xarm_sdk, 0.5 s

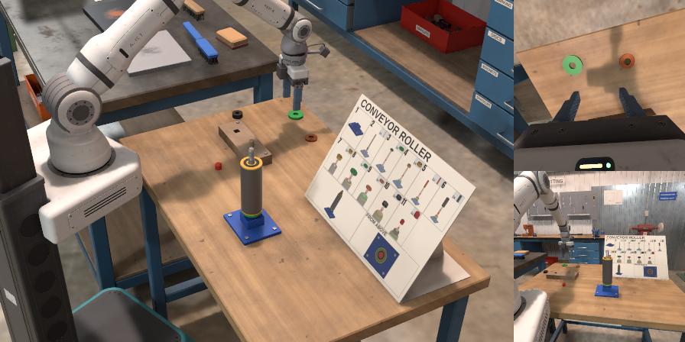R 656 -182 897, -3 1 -100, -50 -87 1, 68. Camera -757 -1294 1943, 61 54 -59, 66 -75 0
arm.set_servo_cartesian([655.7, -181.7, 897.1, 179.7, 1.9, -30.0])
arm.set_gripper_position(524)

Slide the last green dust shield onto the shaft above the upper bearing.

arm.set_servo_cartesian([718.5, -150.6, 851.9, 179.9, 0.3, -27.7])
